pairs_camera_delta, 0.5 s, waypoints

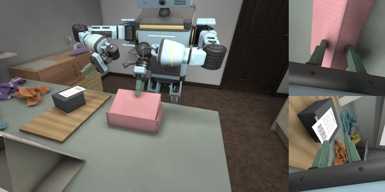R -327 -122 809, -68 67 -30, -29 -62 -73, 32. L -25 -10 702, -13 99 0, 23 3 97, 43. Base. Camera 1305, -1 -87 -49

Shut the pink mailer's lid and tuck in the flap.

R: position x=+0 y=+0 z=+0 | L: position x=-1 y=+1 z=-2 rotation rx=-2.4 ry=+0.0 rz=+1.0 grip=-11 | base forward=+0 left=+0 turn_left=+0.0
